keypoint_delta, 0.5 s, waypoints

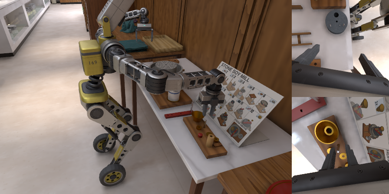R 324 595 778, 0 100 0, 100 0 10, 28. L -9 435 1523, 1 92 -39, -100 0 -2, 110. Base. Camera 697, 0 54 84, 100 -1 0

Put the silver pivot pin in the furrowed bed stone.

R500499502 L498499500496500501505500501 B507500479
